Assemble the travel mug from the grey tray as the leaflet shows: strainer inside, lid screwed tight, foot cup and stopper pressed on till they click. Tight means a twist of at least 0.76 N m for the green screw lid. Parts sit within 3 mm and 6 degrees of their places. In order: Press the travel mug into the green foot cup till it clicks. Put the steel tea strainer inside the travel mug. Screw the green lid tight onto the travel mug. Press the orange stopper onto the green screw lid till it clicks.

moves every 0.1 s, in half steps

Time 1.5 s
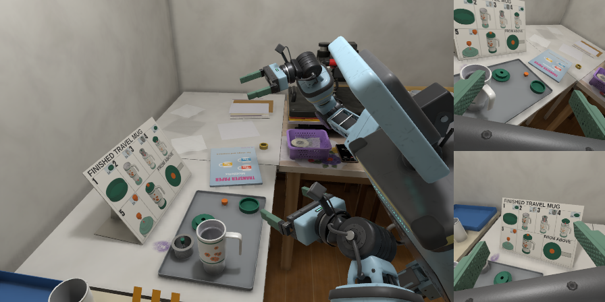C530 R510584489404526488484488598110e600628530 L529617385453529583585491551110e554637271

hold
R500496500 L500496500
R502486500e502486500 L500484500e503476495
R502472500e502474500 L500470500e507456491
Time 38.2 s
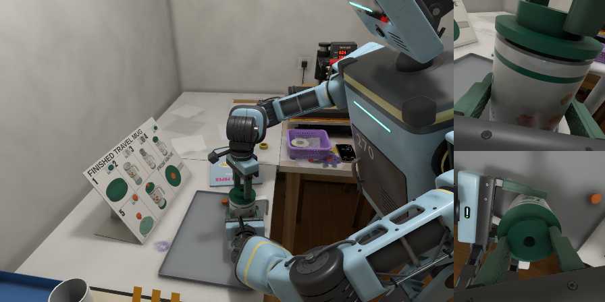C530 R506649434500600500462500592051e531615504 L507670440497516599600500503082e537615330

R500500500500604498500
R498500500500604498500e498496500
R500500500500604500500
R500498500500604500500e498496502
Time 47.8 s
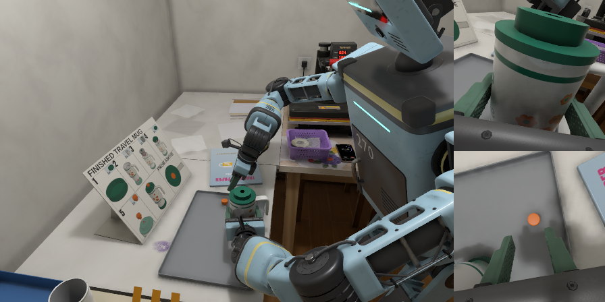C530 R496670469457590505516502599040e549605536 L507670440497516599600500503082e537615330

R478566521506476521500
R475558513504484514500
R479546506503490508500
R486524502
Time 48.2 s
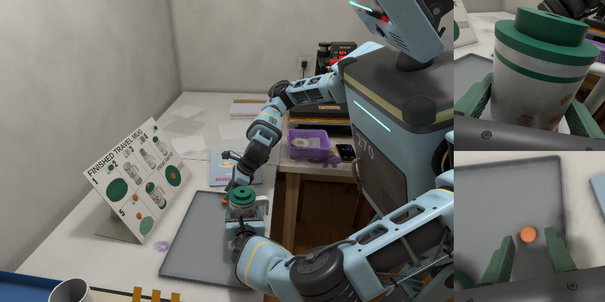C530 R492682471448585502504500600040e552609536 L507670440497516599600500503082e537615330

hold
hold
R492512497
R483524496
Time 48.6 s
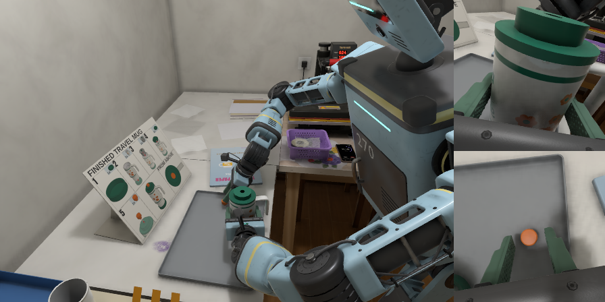C530 R491683471448585502504500600040e551609535 L507670440497516599600500503082e537615330

R486524498
R490518499500500500460
R494510501
R496506500
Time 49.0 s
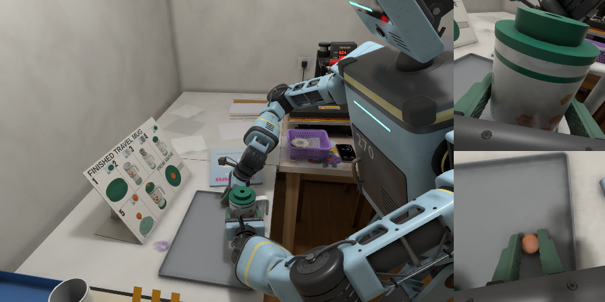C530 R489687471448585502504500600022e550611533 L507670440497516599600500503082e537615330

hold
hold
R502476498
R503446494500496500500
R508422483500484500500e496458519
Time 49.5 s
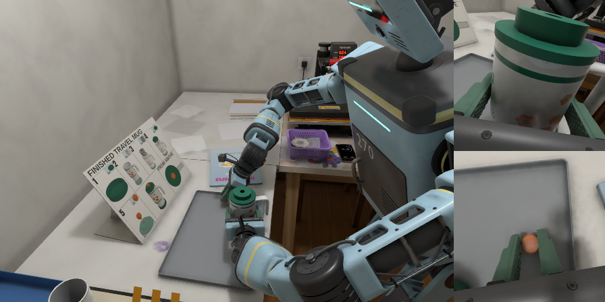C530 R489681470448585502503500600021e551609535 L507669440497516599600500503082e537615330

R513412474500474498500
R516410468500470498500
R520412465500468500500
R522414461500468500500
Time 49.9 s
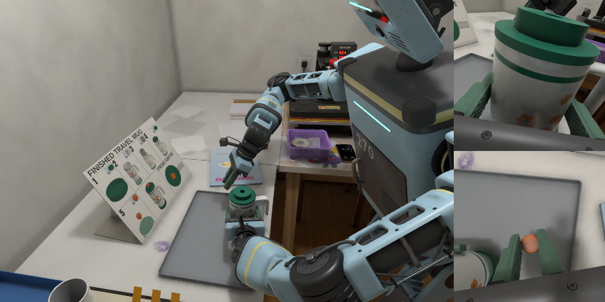C530 R492664464449585492484500599021e550600539 L507669440497516599600500503082e537615330

R525416457500470500500e490462503
R530422448500470500500e483464496
R535434440500470498500e476474487
R540448431500468498500e469484477
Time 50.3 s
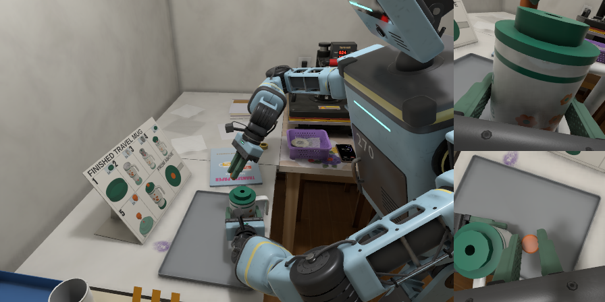C530 R499644452452585479459500591021e547593538 L507669440497516599600500503082e537615330

R542464427500470500500e464492470
R535482440500478500500
R525498457500486500500
R514504478
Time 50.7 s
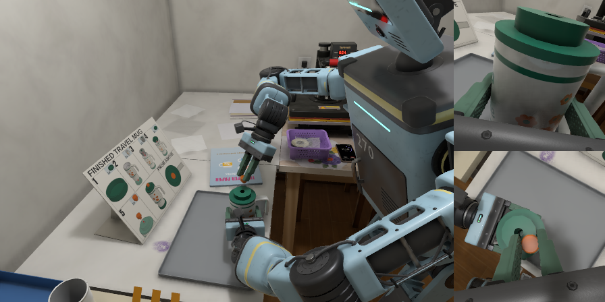C530 R507639439457586471444500583021e540592531 L507669440497516599600500503082e537615330

R505502493498498500500
hold
R498500500
hold
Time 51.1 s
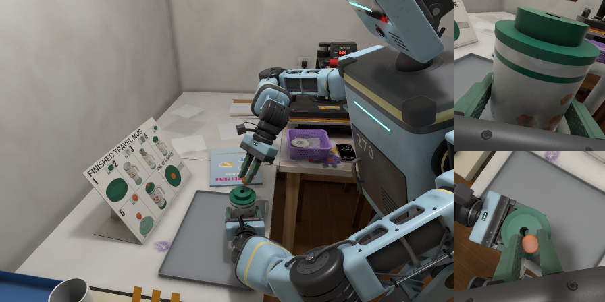C530 R508640438457585470443500582021e540593531 L507669440497516599600500503082e537615330

hold
R493504491
R488506481
R485506478
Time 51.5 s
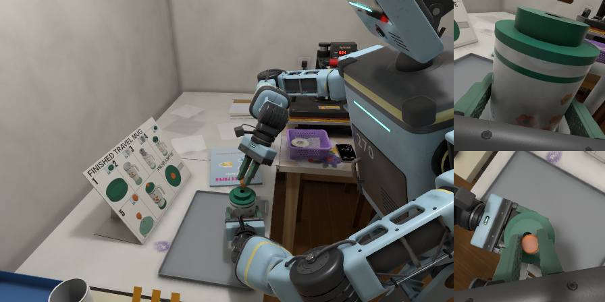C530 R506640435457585470443500582021e538594529 L507669440497516599600500503082e537615330

R488506479
R492512487
R496516496
R498516500
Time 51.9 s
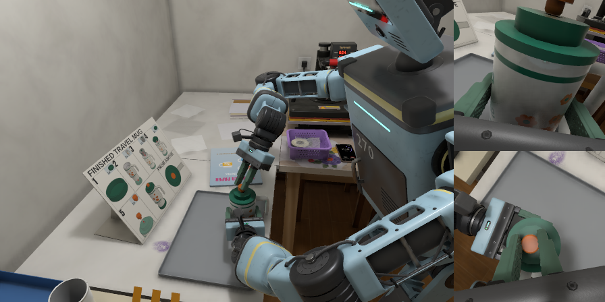C530 R504643433457585470443500582021e537595526 L507669440497516599600500503082e537615330

R500514500
R500512500
hold
R498502500
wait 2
